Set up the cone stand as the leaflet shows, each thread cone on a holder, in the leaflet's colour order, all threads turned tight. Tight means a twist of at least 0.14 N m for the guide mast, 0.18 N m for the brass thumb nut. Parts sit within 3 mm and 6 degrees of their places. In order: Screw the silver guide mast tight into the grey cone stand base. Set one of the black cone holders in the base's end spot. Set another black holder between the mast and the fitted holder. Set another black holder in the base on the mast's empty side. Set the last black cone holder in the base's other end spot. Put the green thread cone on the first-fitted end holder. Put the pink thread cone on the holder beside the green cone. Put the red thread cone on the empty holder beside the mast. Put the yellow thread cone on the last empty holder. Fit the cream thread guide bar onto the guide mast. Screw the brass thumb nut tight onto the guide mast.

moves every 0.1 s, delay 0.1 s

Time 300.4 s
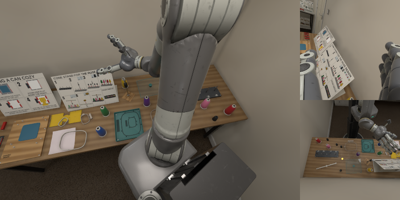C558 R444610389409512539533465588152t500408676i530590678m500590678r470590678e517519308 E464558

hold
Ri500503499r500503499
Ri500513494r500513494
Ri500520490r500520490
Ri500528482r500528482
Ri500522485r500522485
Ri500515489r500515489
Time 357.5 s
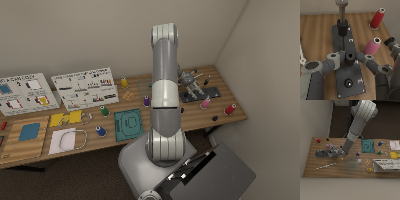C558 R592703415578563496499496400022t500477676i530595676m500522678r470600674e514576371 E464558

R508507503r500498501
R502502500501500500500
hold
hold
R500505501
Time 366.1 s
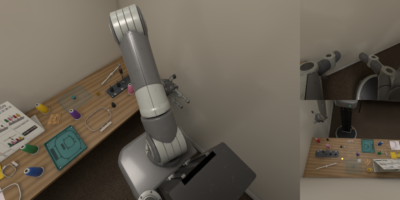C558 R550690392575563521530496405043t500466676i530625657m500532678r470625657e483552351 E464558

B500499471
R499500500 B499499480
B499499488
R499499499500499500500
hold
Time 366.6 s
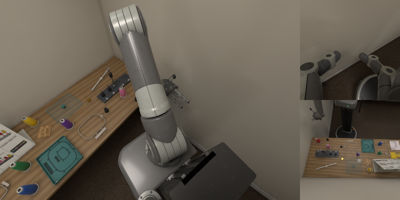C558 R549690392575563522531496405043t500466676i530625657m500532678r470625657e482552351 E464558

hold
hold
hold
R490503500500497500500 B500500500
R479506501500493500500
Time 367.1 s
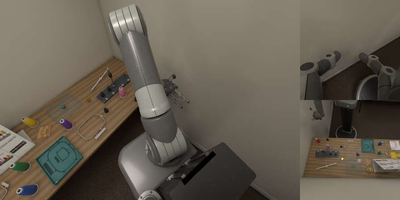C558 R547690392574563523533496406043t500466676i530625657m500532678r470625657e481552350 E464558

R467509501500489500500
R458512502500485500500
R453514502501483500500
R450515502501482500500e475510493
R450515502500482500500
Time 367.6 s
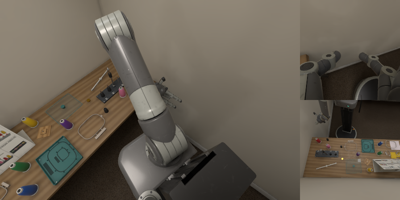C558 R527696393566563541555496417043t500466676i530625657m500532678r470625657e468557347 E464558

R452515502500483501500
R451515502500483501500
R451514503500482500500
R451514503500482500500
R451515503500482501500e484513496
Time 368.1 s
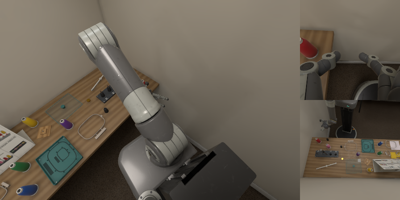C558 R496705396547563562582496443043t500466676i530625657m500532678r470625657e455564342 E464558

R451515503500482501500e486513497
R452515503500482501500e487514497
R457516503501484501500e487516498
R464519502500487501500
R478520502500491501500
